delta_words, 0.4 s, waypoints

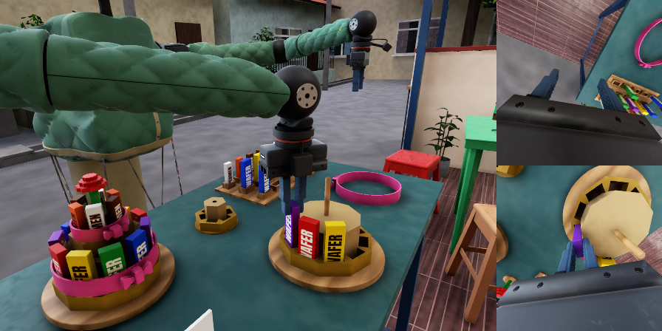R 73 270 510, 0 100 0, 96 0 28, 15. L 394 124 1139, 0 100 0, -48 0 -88, 74. Base. Camera 391, -1 34 94, 100 4 0

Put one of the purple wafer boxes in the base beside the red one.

R left 1 down 10 close 5 L right 0 B500500500
